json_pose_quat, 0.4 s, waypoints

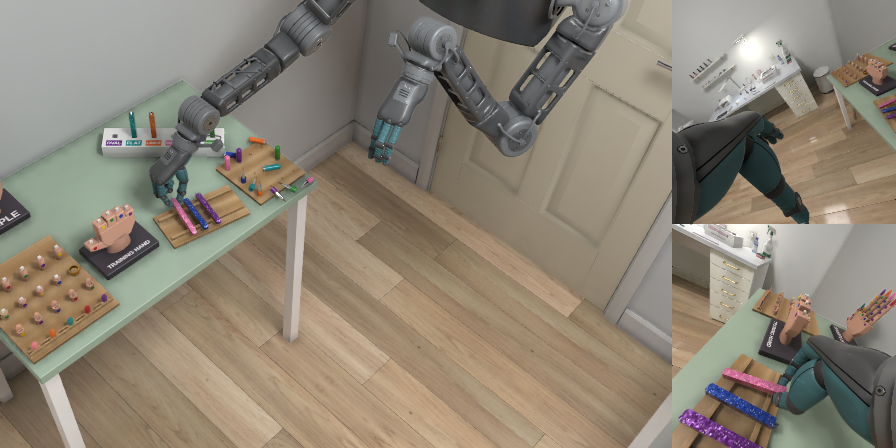R 630 -456 816, 6 13 -99, 92 -40 1, 3, tips 15 33 124, 16 58 125, 7 43 73, -10 40 65. L 460 -3 1138, 0 0 -100, -100 0 0, 96, tips 15 12 123, 21 -106 124, 4 -106 125, -13 -107 122. Base. Camera 1614 468 2301, -58 -29 -76, -51 85 7
{"right": {"position": [0.630, -0.456, 0.816], "rotation": [0.037, -0.834, -0.547, -0.062], "gripper": 0.003, "thumb": [0.015, 0.033, 0.124], "index": [0.016, 0.058, 0.125], "middle": [0.007, 0.043, 0.073], "ring": [-0.010, 0.040, 0.065]}, "left": {"position": [0.460, -0.003, 1.138], "rotation": [0.000, 0.707, -0.707, 0.000], "gripper": 0.096, "thumb": [0.015, 0.012, 0.123], "index": [0.021, -0.106, 0.124], "middle": [0.004, -0.106, 0.125], "ring": [-0.013, -0.107, 0.122]}, "base": [0.000, 0.000, 0.000]}

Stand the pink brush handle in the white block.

{"right": {"position": [0.640, -0.436, 0.875], "rotation": [0.036, -0.835, -0.546, -0.061], "gripper": 0.001, "thumb": [0.015, 0.034, 0.124], "index": [0.016, 0.056, 0.125]}}
